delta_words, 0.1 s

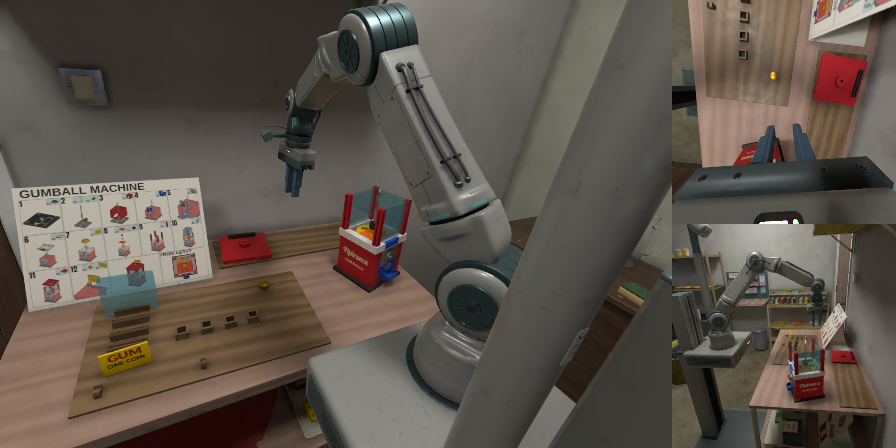R -89 329 833, -8 100 -5, -60 -1 80, 24. Base. Camera 615, 4 45 89, 100 -9 0

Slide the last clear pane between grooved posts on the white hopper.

R left 62 down 8 near 30 tipnear 1 cw 2 tipleft 2 B500500500
